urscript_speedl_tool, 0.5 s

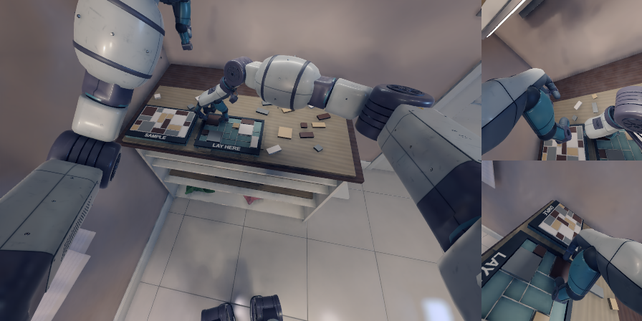R -119 579 593, 1 100 0, -98 1 19, 31, tips 24 23 137, 24 93 140, 9 55 79. L -161 279 620, 0 100 0, 16 0 -99, 33, tips 23 -22 138, 24 -95 140, 9 -54 93. Base. Camera 615, 0 84 55, 100 0 0

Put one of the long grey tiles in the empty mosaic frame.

speedl(in_tool([0.000, 0.000, -0.016, 0.00, 0.00, 0.00]), a=5) # right
rq_move(186) # right
set_thumb([0.001, -0.003, 0.003]) # right
set_index([0.001, 0.002, 0.001]) # right
set_middle([0.000, 0.000, 0.015]) # right
speedl(in_tool([0.000, 0.000, 0.000, 0.00, 0.00, 0.00]), a=5) # left
rq_move(185) # left
set_thumb([0.000, 0.000, 0.000]) # left
set_index([0.000, 0.000, 0.000]) # left
set_middle([0.000, 0.000, 0.000]) # left
set_base([0.000, 0.000, 0.000])
